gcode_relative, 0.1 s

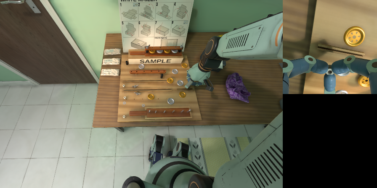R 408 65 65, 0 3 -100, -2 100 3, 8, tips 0 -12 132, 10 6 132, -11 6 132. Base. Camera 37 228 615, 39 12 -91, 29 -96 0

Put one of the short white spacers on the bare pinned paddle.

G91 G1 X-24.1 Y0.9 Z2.5 A-0.3 B0.2 C-2.0 S0.0
